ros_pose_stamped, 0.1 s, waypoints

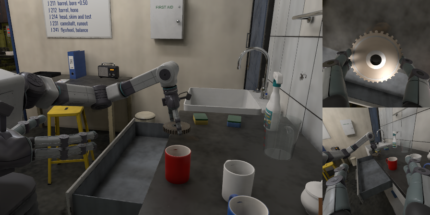R 448 -68 1107, 32 95 -7, 94 -32 -12, 126, tips 0 -75 146, 12 74 147, -12 74 147. L 614 491 918, 19 6 -98, 29 -96 -1, 104, tips 0 60 147, 12 -61 148, -12 -61 148. Camera 728 -474 1293, -18 94 -29, 98 19 1
right_pose: {position: {x: 0.4479, y: -0.0677, z: 1.1074}, orientation: {x: -0.618, y: -0.393, z: -0.528, w: 0.430}}
right_gripper: {position: 0.1261}
right_thumb: {thumb_x: 0.0000, thumb_y: -0.0749, thumb_z: 0.1456}
right_index: {index_x: 0.0115, index_y: 0.0736, index_z: 0.1467}
right_middle: {middle_x: -0.0115, middle_y: 0.0736, middle_z: 0.1467}
left_pose: {position: {x: 0.6137, y: 0.4910, z: 0.9183}, orientation: {x: -0.984, y: -0.146, z: -0.097, w: 0.018}}
left_gripper: {position: 0.1036}
left_thumb: {thumb_x: 0.0000, thumb_y: 0.0600, thumb_z: 0.1471}
left_index: {index_x: 0.0115, index_y: -0.0609, index_z: 0.1484}
left_middle: {middle_x: -0.0115, middle_y: -0.0606, middle_z: 0.1480}

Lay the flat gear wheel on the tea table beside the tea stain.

right_pose: {position: {x: 0.4475, y: -0.0671, z: 1.1075}, orientation: {x: -0.617, y: -0.393, z: -0.529, w: 0.430}}
left_pose: {position: {x: 0.6828, y: 0.5301, z: 0.9028}, orientation: {x: -0.984, y: -0.145, z: -0.102, w: 0.022}}
left_gripper: {position: 0.0891}
left_thumb: {thumb_x: 0.0000, thumb_y: 0.0240, thumb_z: 0.1461}
left_index: {index_x: 0.0115, index_y: -0.0343, index_z: 0.1495}
left_middle: {middle_x: -0.0115, middle_y: -0.0318, middle_z: 0.1487}
